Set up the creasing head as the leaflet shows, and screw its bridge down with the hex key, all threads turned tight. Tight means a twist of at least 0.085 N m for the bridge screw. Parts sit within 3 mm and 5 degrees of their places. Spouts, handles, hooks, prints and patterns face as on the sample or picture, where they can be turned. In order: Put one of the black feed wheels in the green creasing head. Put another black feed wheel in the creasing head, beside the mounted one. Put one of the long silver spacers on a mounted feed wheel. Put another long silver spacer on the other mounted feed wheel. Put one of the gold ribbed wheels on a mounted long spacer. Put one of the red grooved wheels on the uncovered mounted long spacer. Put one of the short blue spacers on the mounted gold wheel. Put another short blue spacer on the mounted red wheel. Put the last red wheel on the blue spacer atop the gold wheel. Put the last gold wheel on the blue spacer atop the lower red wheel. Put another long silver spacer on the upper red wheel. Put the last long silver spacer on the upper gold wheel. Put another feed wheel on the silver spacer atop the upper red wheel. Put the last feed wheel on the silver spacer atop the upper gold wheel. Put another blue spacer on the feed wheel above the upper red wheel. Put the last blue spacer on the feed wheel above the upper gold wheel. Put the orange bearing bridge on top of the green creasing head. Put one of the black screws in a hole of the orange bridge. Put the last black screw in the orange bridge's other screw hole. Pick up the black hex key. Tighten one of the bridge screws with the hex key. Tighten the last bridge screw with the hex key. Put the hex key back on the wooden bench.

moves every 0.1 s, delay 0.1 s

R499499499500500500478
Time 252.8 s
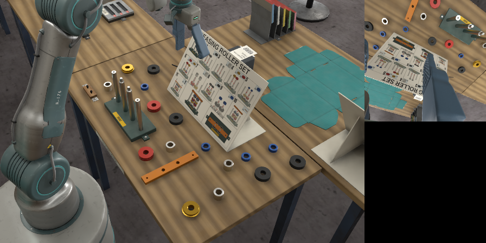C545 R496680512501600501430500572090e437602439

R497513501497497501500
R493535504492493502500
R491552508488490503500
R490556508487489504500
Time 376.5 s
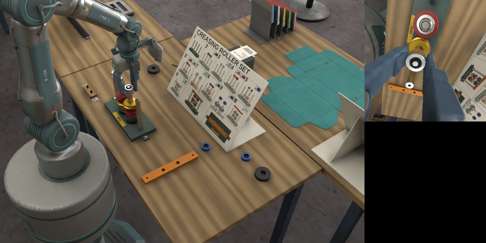C545 R452736525500600499584500554033e404614468

R500522499
R499513499
R499505499
R499502499500500500510
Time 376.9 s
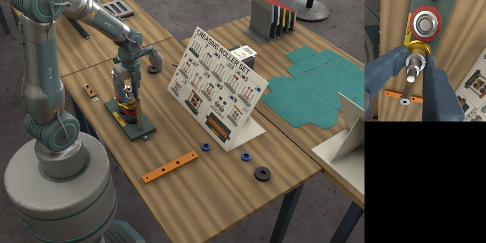C545 R452745525500600500584500554033e408615473

R500500499500500500506
hold
hold
hold
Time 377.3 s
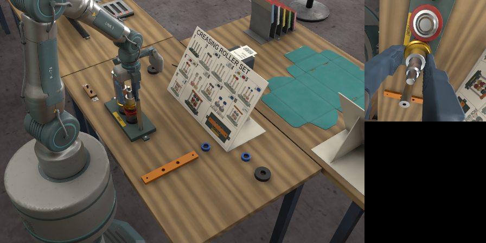C545 R452746525500600500584500554039e408615473

R499499500
hold
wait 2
R500498499
R502494499500500500529
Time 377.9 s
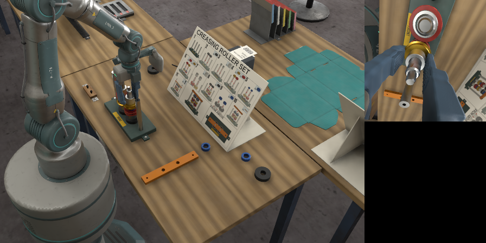C545 R452746525500600500584500554039e408615474

R507477497
R514461492
R529462484
R543473477
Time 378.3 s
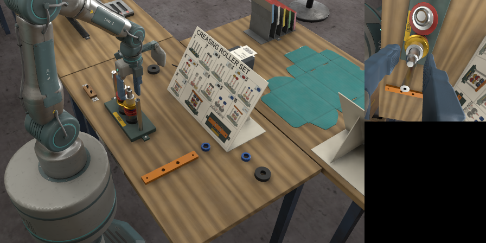C545 R455737524500600500584500554058e405614469

R552479474500500500500
R553480473
R552480472
R552481472
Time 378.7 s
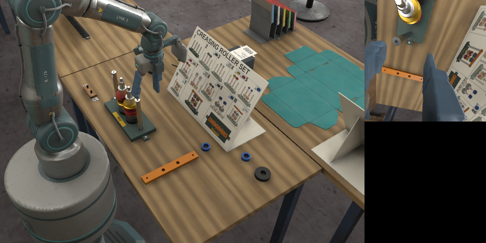C545 R476726514499600501584500554068e408615467

R552484472
R551488472
R551493473
R550498473
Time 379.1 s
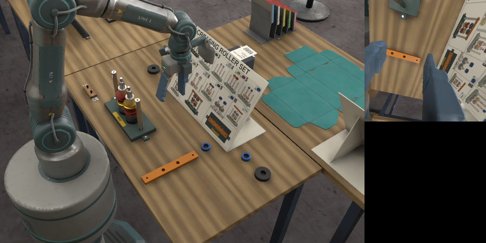C545 R498719502499600500584500554068e419616469

R549505474
R548511475
R547518475
R546523475500500499500
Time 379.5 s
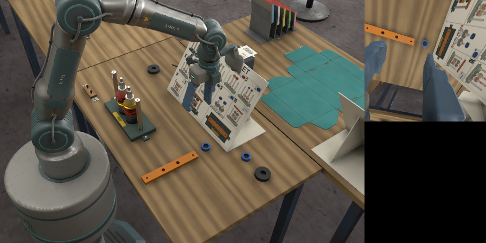C545 R519721491499600500584501554068e435621469

R545528476
R545532476
R545535477
R545536477
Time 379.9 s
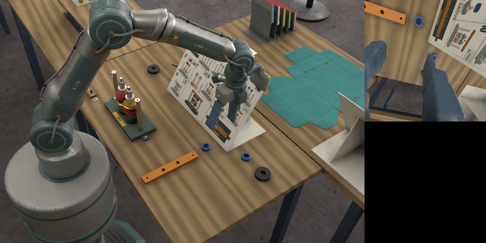C545 R540732481499600500584501554068e454631468

R544536476
R544536476
R544536476
R543536478
